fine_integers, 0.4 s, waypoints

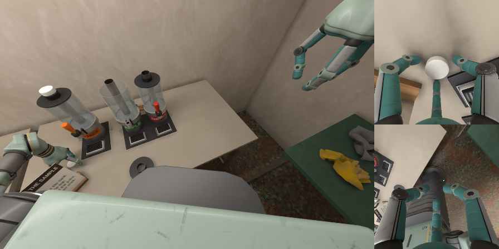R 383 -250 1353, 0 0 -100, -82 -58 0, 32, tips 0 -24 147, 21 12 146, -21 12 146. L 267 671 837, 0 -1 -100, 86 52 -1, 73, tips 0 45 146, 39 -22 146, -38 -22 147. Base. Camera 97 9 1527, 58 6 -81, 10 -100 0
38273,-25049,135299,-27906,14403,-12,3198,0,-2447,14673,2051,1189,14641,-2058,1192,14632,26730,67077,83728,15418,27370,-136,7307,0,4462,14647,3855,-2240,14613,-3848,-2213,14655,0,0,0

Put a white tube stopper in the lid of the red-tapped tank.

38242,-25063,135306,-27902,14399,-10,3190,0,-2446,14671,2082,1199,14651,-2001,1282,14575,26737,67083,83729,15550,27342,6,5808,0,3602,14653,3208,-1902,14618,-3174,-1768,14660,10,-7,11
